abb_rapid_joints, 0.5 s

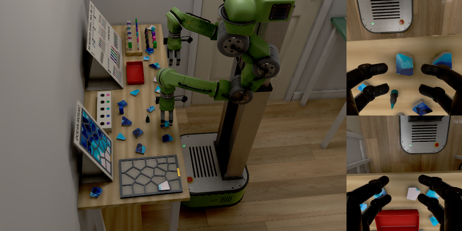R joints -3 -55 43 127 114 155 27, 235 -190 121, 0 0 -100, 0 100 0, 48, tips 18 -32 147, 18 32 147, -18 32 147, -18 -31 147. L joints -13 -56 65 91 136 125 55, 302 144 55, 0 0 -100, 7 100 0, 48, tips 19 32 131, 18 -32 131, -18 -32 131, -18 32 131. Torso joints 758. Base. Camera 443 1218 1302, -11 -65 -75, -99 11 4
T_ROB_R: MoveAbsJ [-2.8,-54.9,43.3,126.8,114.3,154.6,27.1], vmax, fine, tool0;
T_ROB_R: g_MoveTo 47.9;
T_ROB_R: Set_thumb [18.4,-32.4,146.5];
T_ROB_R: Set_index [18.4,31.5,147.0];
T_ROB_R: Set_middle [-18.4,31.5,147.0];
T_ROB_R: Set_ring [-18.4,-31.5,147.0];
T_ROB_L: MoveAbsJ [-13.3,-55.7,64.6,91.2,136.4,124.9,55.4], vmax, fine, tool0;
T_ROB_L: g_MoveTo 47.9;
T_ROB_L: Set_thumb [18.5,31.8,130.8];
T_ROB_L: Set_index [18.4,-32.1,130.6];
T_ROB_L: Set_middle [-18.4,-31.6,130.8];
T_ROB_L: Set_ring [-18.4,31.8,130.6];
Set_torso [757.6];
Set_base [0.0,0.0,0.0];

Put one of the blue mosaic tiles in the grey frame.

T_ROB_R: MoveAbsJ [-2.9,-56.6,45.9,125.8,114.5,154.2,27.4], vmax, fine, tool0;
T_ROB_R: g_MoveTo 48.2;
T_ROB_R: Set_thumb [18.4,-32.7,146.5];
T_ROB_R: Set_index [18.4,31.9,147.0];
T_ROB_R: Set_middle [-18.4,31.9,147.0];
T_ROB_R: Set_ring [-18.4,-31.8,147.0];
T_ROB_L: MoveAbsJ [-13.4,-52.5,59.5,91.9,137.2,122.9,57.2], vmax, fine, tool0;
T_ROB_L: g_MoveTo 47.8;
T_ROB_L: Set_thumb [18.5,31.6,130.8];
T_ROB_L: Set_index [18.4,-32.3,130.6];
T_ROB_L: Set_middle [-18.4,-31.8,130.8];
T_ROB_L: Set_ring [-18.4,32.4,130.6];
Set_torso [753.9];
Set_base [0.1,0.1,0.0];
